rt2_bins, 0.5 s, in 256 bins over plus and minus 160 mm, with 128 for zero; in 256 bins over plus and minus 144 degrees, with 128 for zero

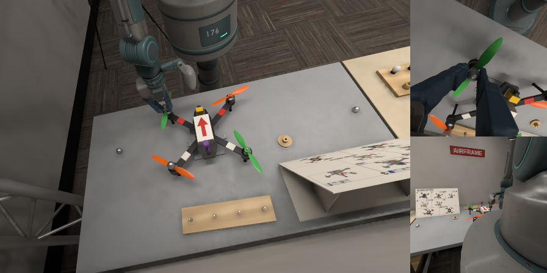R 373 -325 114, 0 0 -100, 18 98 0, 21. Base. Camera 846 -328 684, -45 10 -89, 45 89 -12

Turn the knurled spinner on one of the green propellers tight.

0 135 122 129 128 128 71 254 128 128 128
